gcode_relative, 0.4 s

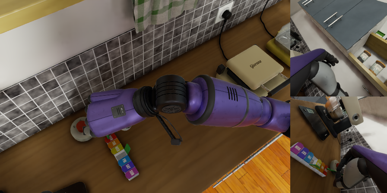R 913 -220 62, 46 -8 -88, 51 84 18, 0, tips 28 70 196, 32 95 198, 11 79 109, -18 74 98, -39 73 89. L 795 95 484, 64 -77 6, -75 -64 -20, 168, tips 26 19 216, 37 -182 218, 7 -183 219, -22 -184 213, -49 -181 180. Camera 571 -28 857, 31 -41 -86, -80 -60 -1

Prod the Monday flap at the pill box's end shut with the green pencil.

T1 G91 G1 X-7.0 Y-1.7 Z6.9 A0.0 B0.0 C0.0 S0.5
